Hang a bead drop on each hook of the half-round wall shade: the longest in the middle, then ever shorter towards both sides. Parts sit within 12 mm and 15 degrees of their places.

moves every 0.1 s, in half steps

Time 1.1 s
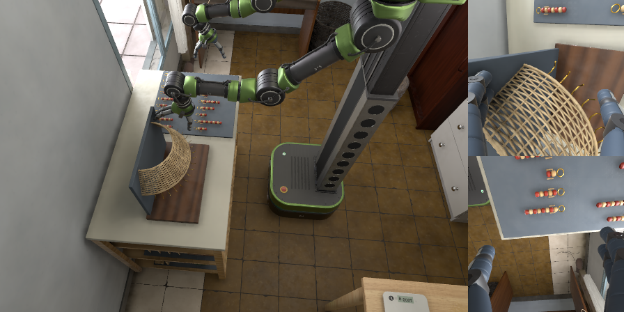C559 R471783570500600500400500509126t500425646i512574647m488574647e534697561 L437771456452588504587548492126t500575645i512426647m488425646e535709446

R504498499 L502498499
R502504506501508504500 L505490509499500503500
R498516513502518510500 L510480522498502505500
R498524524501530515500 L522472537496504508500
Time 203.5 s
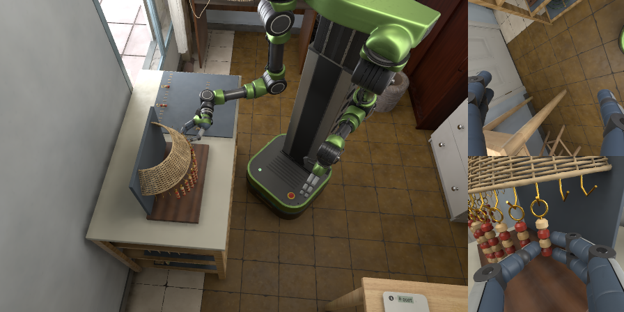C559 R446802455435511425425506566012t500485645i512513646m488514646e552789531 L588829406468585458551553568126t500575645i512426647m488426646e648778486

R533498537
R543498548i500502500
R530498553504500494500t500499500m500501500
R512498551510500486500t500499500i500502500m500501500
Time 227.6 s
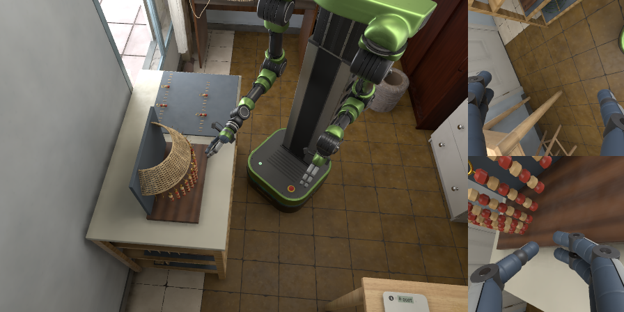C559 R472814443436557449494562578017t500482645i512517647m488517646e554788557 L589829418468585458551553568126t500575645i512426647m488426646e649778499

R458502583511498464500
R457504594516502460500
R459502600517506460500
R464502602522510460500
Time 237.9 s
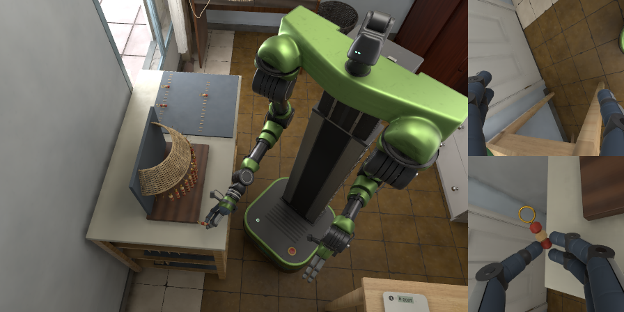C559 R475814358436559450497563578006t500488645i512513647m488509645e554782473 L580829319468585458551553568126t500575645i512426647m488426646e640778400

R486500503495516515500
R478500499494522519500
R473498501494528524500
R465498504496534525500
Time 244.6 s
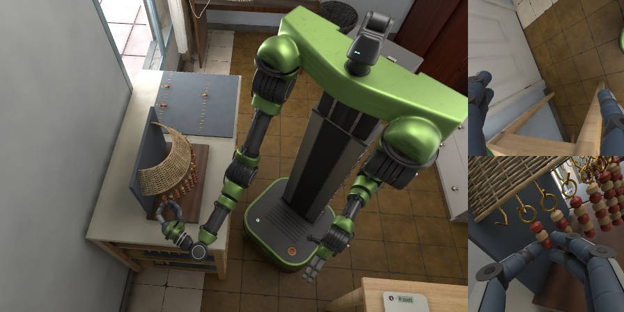C559 R432802374463510592584545529006t500488645i512514647m488509645e509775397 L580829318468585458551553568126t500575645i512426647m488426646e640778399

R513498476t500497500i500503500m500503500
R519498457t500496500i500504500m500505500
R526500442
R533506439496494499500t500497501i500502500m500503501
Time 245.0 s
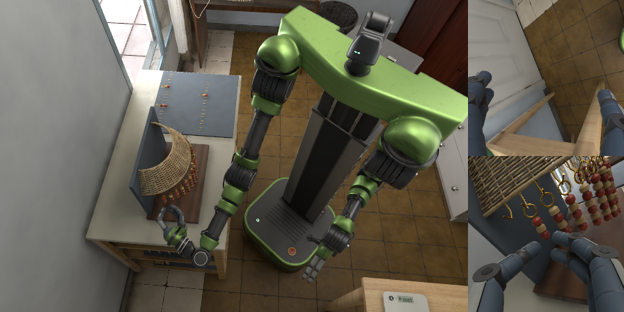C559 R434802367463510592584545529013t500485645i512517647m488513645e508771391 L580829318468585458551553568126t500575645i512426647m488426646e640778399

R540512445490486497500m500503501
R545520458486476497500t500498501
R548524468482470496500i500499500
R553528481481466494500t500499500
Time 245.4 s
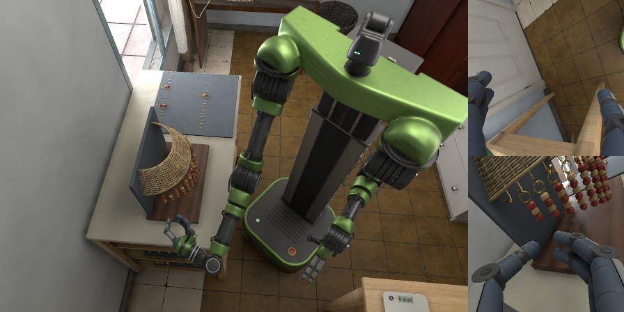C559 R442805357452517586581546537017t500483646i512518647m488516646e514773391 L580829318468585458551553568126t500575645i512426647m488426646e640778399

R554528491479462495500
R556528503479460495500
R558526513481460494500
R557522522480460492500
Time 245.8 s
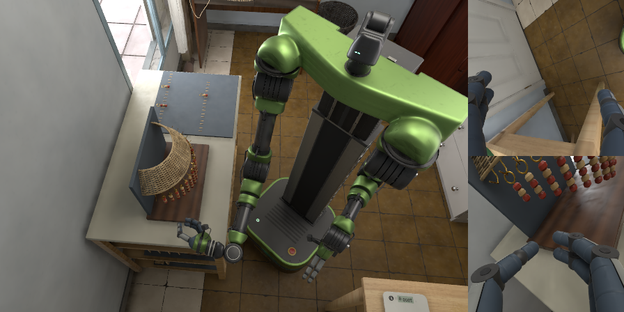C559 R452811356433530568572548549017t500482646i512517647m488516646e525783408 L580829318468585458551553568126t500575645i512426647m488426646e640778399

R558518530482460492500
R557512539482460492500
R554508544482460492500
R550502544482460492500
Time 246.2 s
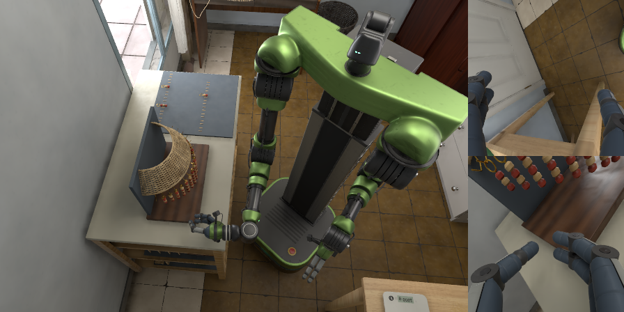C559 R460814361422540548563550560017t500482646i512517647m488516646e533789431 L580829318468585458551553568126t500575645i512426647m488426646e640778399

R547500543483460493500
R541498536485464493500
R530498532487472494500
R518498519492482496500
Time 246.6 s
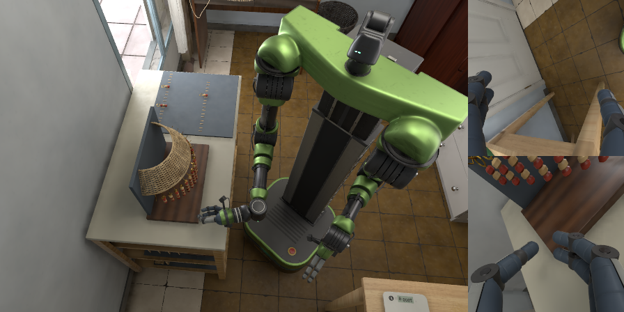C559 R469814368415548522549555568017t500482646i512517647m488516646e537789453 L580829319468585458551553568126t500575645i512426647m488426646e640778399

hold
hold
hold
hold
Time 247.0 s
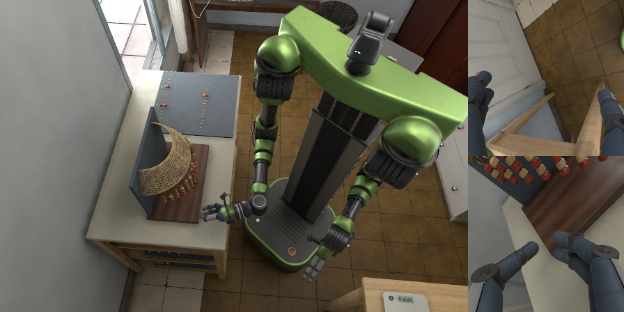C559 R470814369415549518546555569017t500482646i512517647m488516646e537788456 L580829318468585458551553568126t500575645i512426647m488426646e640778399

hold
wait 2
R500502500
hold
hold
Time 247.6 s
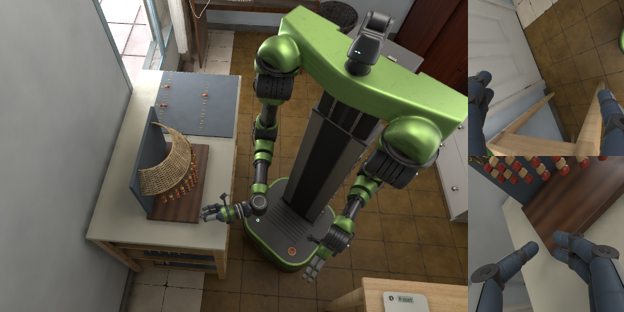C559 R470814369415549518547555569017t500482646i512517647m488516646e537788456 L580829318468585458551553568126t500575645i512426647m488426646e640778399

hold
hold
B496497500
B488490500
B479483500
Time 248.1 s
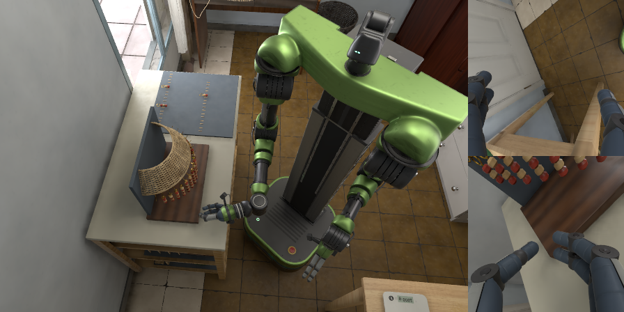C559 R470815371415549519547555569017t500482646i512517647m488516646e537788459 L581830320468585458551553568126t500575645i512426647m488426646e640778402

B472477499
B465471499
B459466499
B454463500
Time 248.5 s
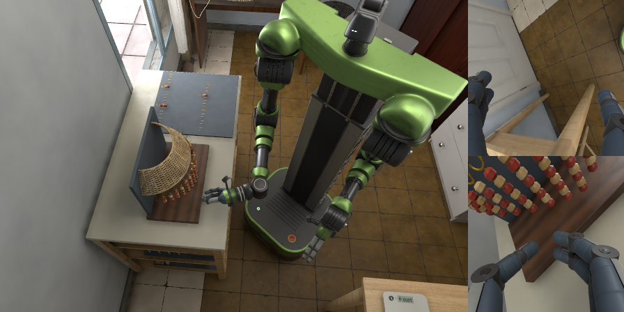C559 R472814391415549519547555569017t500482646i512517647m488516646e539788478 L582829340468585458551553568126t500575645i512426647m488426646e642778421

B451460499
B450459499
B449459499
B450459499
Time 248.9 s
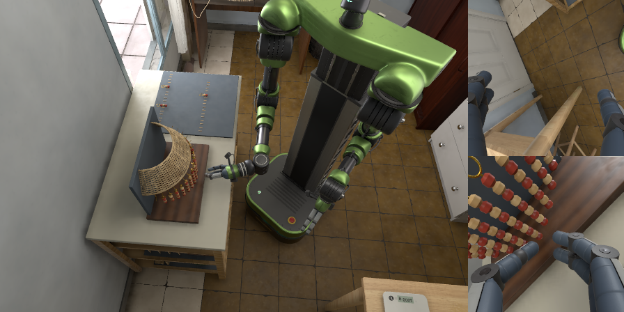C559 R474814420415549519547555569017t500482646i512517647m488516646e542788506 L585829369468585458551553568126t500575645i512426647m488426646e645778449

B453461499
B457464500
R499500498 B461468500
B467473499
